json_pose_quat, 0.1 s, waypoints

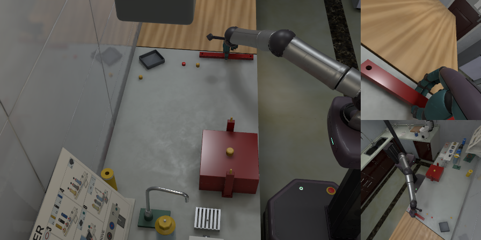R 531 -567 21, 1 0 -100, 0 -100 0, 23, tips 15 26 124, 23 65 125, 6 65 125, -10 40 58, -21 40 53. Base. Camera 595 1008 1363, 7 -64 -76, -99 -10 0
{"arm": {"position": [0.531, -0.567, 0.021], "rotation": [0.000, 1.000, 0.002, 0.003], "gripper": 0.023, "thumb": [0.015, 0.026, 0.124], "index": [0.023, 0.065, 0.125], "middle": [0.006, 0.065, 0.125], "ring": [-0.010, 0.040, 0.058], "little": [-0.021, 0.040, 0.053]}, "base": [0.000, 0.000, 0.000]}

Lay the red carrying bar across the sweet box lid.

{"arm": {"position": [0.531, -0.557, 0.066], "rotation": [-0.004, 1.000, 0.002, -0.001], "gripper": 0.009, "thumb": [0.016, 0.040, 0.121], "index": [0.023, 0.058, 0.124], "middle": [0.006, 0.059, 0.123], "ring": [-0.010, 0.041, 0.057], "little": [-0.021, 0.040, 0.052]}}
